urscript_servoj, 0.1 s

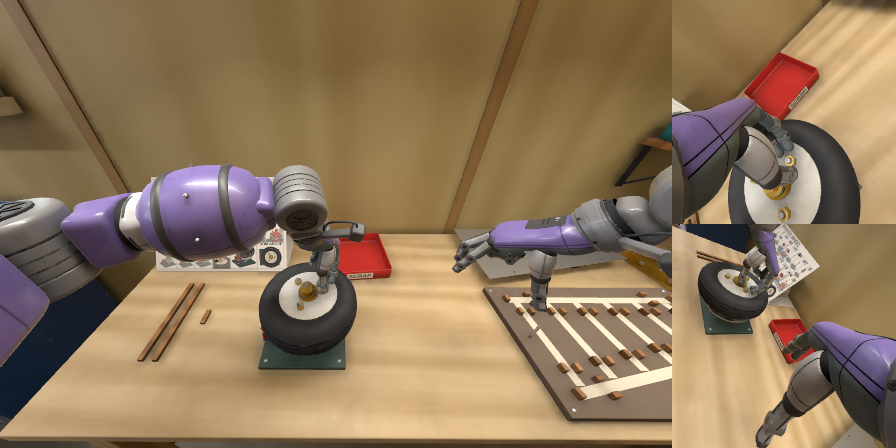R joints 48 64 -2 123 87 -87 -7, 416 -266 1070, 0 0 -100, 70 71 0, 96, tips 15 -12 123, 23 106 124, 6 106 125, -10 40 66. L joints 109 30 -86 109 67 -84 66, 475 22 1003, -25 5 -97, -94 22 25, 20, tips 15 -29 124, 24 -64 125, 7 -64 126, -10 -40 66. Torso joints 456. Base. Head 0 34. Camera 164 0 1360, 83 0 -56, 0 -100 0
servoj([0.8392, 1.1190, -0.0296, 2.1489, 1.5178, -1.5106, -0.1219]) # right
rq_move(0) # right
set_thumb([0.015, -0.012, 0.123]) # right
set_index([0.023, 0.106, 0.124]) # right
set_middle([0.006, 0.106, 0.125]) # right
set_ring([-0.010, 0.040, 0.066]) # right
servoj([1.8995, 0.5272, -1.4940, 1.8940, 1.1709, -1.4615, 1.1455]) # left
rq_move(203) # left
set_thumb([0.015, -0.029, 0.124]) # left
set_index([0.024, -0.064, 0.125]) # left
set_middle([0.007, -0.064, 0.126]) # left
set_ring([-0.010, -0.040, 0.066]) # left
set_torso([0.456])
set_base([0.000, 0.000, 0.0000])
set_head([0.0012, 0.6004])

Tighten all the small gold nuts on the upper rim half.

servoj([0.8402, 1.1189, -0.0296, 2.1488, 1.5181, -1.5109, -0.1217]) # right
set_index([0.023, 0.106, 0.125]) # right
set_middle([0.007, 0.107, 0.125]) # right
servoj([1.9072, 0.5209, -1.5270, 1.8912, 1.1614, -1.4498, 1.1743]) # left
set_thumb([0.015, -0.030, 0.124]) # left
set_ring([-0.010, -0.040, 0.065]) # left
